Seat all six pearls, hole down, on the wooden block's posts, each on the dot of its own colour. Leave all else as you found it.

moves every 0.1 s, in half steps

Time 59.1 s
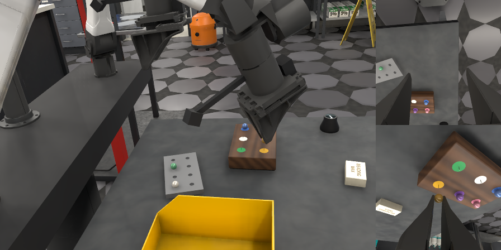C527 R524579379539589523468489594011 L471552426502600500512500599075

R489554496497500513500
R487558497497500513500
R487554497497500513500
R480554494495500515500
R474560491494500518500
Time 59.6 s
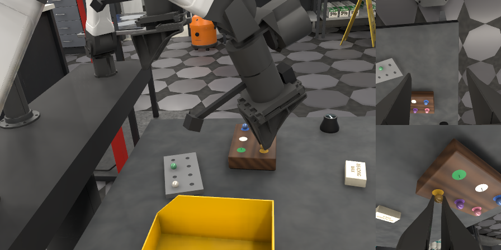C527 R523582379536590523469489594011 L471552426502600500512500599075

R472562492
R474556491
R485536495496500511500
R495514497499500504500
R498510498498500502500
R498510498
hold
hold
R497510496498500502505
hold
hold
R496512499
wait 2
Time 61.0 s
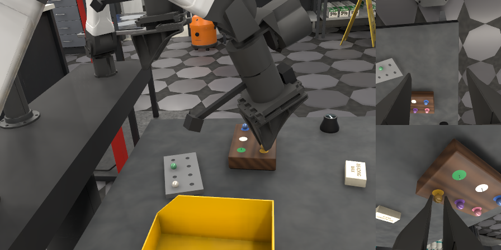C527 R523582379537590523469489594016 L471552426502600500512500599075

R495512497498500502493
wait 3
R496512499498500502497
hold
hold
R496518499499500504500
R496524499
R493528497497500507500
R493532497
R489542496498500511500
R482552494497500513500
R474564491494500518500
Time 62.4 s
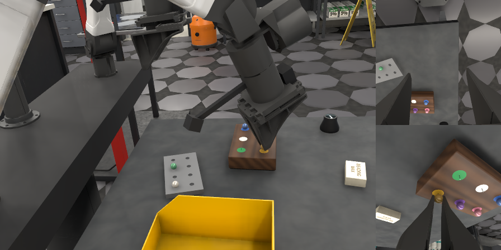C527 R523582379536590522469489594011 L471552426502600500512500599075

R463574489492500522500
R461574488493500524500
R465564489494500522500
R480536494497500513500
R496510499499500504500
R498504500500500502500
R498504500
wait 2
R498506500500500502511
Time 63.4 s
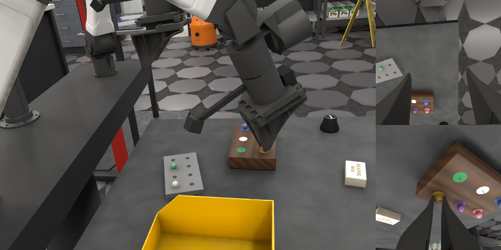C527 R523583379536590522469489594011 L471552426502600500512500599075

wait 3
R504490497500500498500
R510462500500500490500
R511444494501502484500
R503436485500504480500
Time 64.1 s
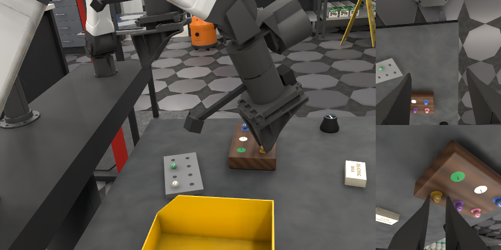C527 R523582379536590523468489594022 L471552426502600500512500599075

R482432473499506476500
R458438466497506476500
R434452459497506478500
R415468455496508480500
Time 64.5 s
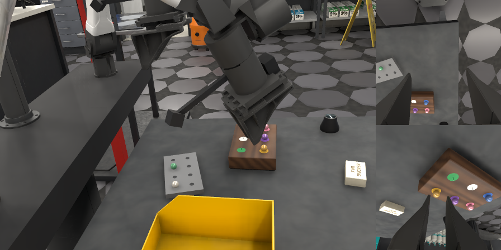C527 R516576376542588522469491595022 L471552426502600500512500599075

R401478449495508478500
R397482448497508476500
R402490451497508476500
R410506453498508480500
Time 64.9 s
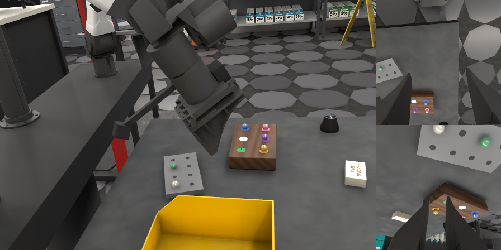C527 R496576369545587520470493595022 L471552426502600500512500599075

R426526460495508487500
R442546467495506497500
R462550475495506503500
R486536482
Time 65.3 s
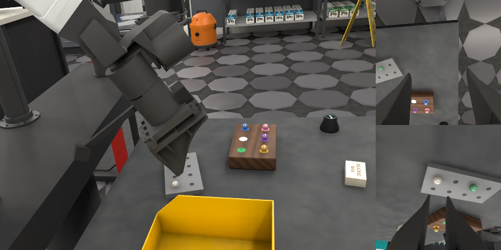C527 R484581365545588518472495596022 L471552426502600500512500599075

R504520491498504498500
R508512498498502498500
R504508501498500500500
R502502502500500500500
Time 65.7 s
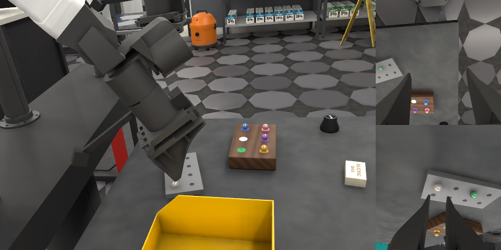C527 R483584365544588518472495596022 L471552426502600500512500599075

R504498501
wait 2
R508504500500498498500
R512508499497496496500
R514514499497494496500
R514520499496492499500
R514522499496492499500
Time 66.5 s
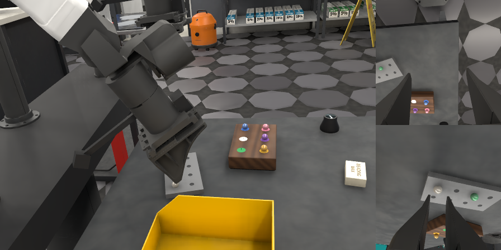C527 R483585365543588518471495595022 L471552426502600500512500599075

R512522499496492499500
R514516499495492497500
R516512499
hold
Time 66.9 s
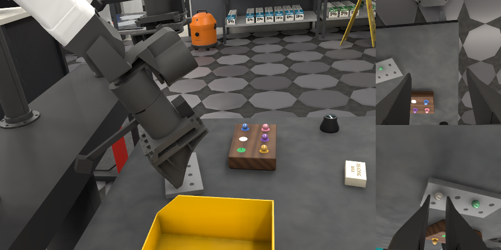C527 R483587365542589517469496595022 L471552426502600500512500599075

hold
R512502499
R510500500499498496500
R508498500
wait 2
R508500500500498498487
hold
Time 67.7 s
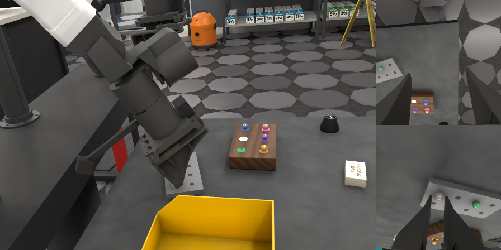C527 R483588365542589517468496595011 L471552426502600500512500599075

hold
R508500500499498496497
R515484501500498492500
R524456505503500483497
R539432510505500476500
R556414521505500474500
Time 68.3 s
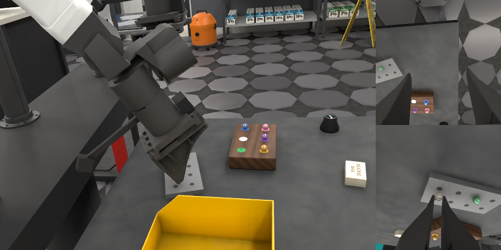C527 R484585365545587518468497595011 L471552426502600500512500599075

R570418532
R581440546500498492500
R587466561499498504500
R584498570495496517500
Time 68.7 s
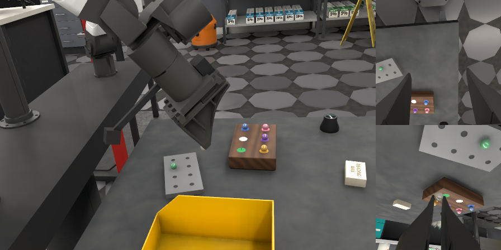C527 R499573372553582522465498594011 L471552426502600500512500599075

R577520576493496524500
R569522577493496524500
R561520577492498522500
R552520571492498520500
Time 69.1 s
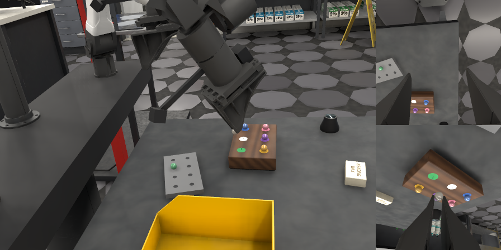C527 R513574385547585523461496592011 L471552426502600500512500599075

R535526558492500520500
R514534538
R494540518492502520500
R480542500490504521500
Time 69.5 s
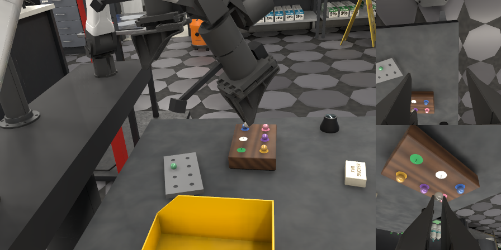C527 R517577392543588523460496592011 L471552426502600500512500599075

R478538492
R486530493494502511500
R493518497497500505500
R500508500500500502500
R502504502500500500500
R502502502
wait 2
R514494509507506494500
R522488516511512492500
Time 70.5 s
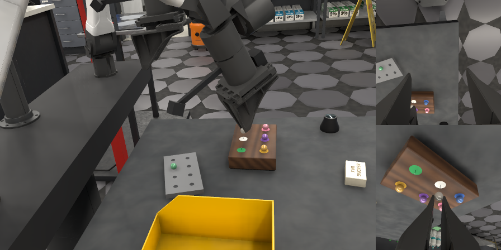C527 R516579391540589521460496592011 L471552426502600500512500599075

R517488511509510494500
R508492507504504497500
R502494502
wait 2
R491498498499500504500
R484500493497500507500
R489498496499500504500
